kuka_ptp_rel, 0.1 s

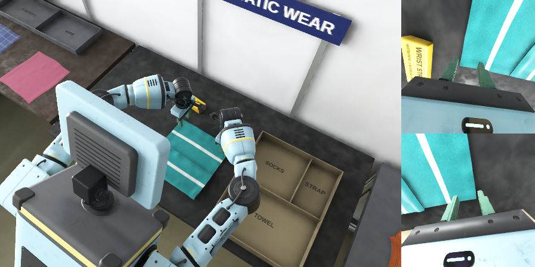R joints 128 15 -101 60 99 -85 -45, 647 -123 37, -1 -1 -100, 100 -3 -1, 44. L joints 131 10 -107 54 -74 82 -49, 657 100 41, -1 0 -100, -100 2 1, 44. Torso joints 313. Base. Camera 49 -384 1184, 44 29 -85, 55 -83 0

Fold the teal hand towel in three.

R: PTP_REL {A1 -0.76, A2 -0.42, A3 -0.05, A4 -0.89, A5 -0.37, A6 0.48, A7 -0.41}
L: PTP_REL {A1 -0.68, A2 -0.25, A3 -0.14, A4 -0.55, A5 -0.30, A6 -0.62, A7 0.00}
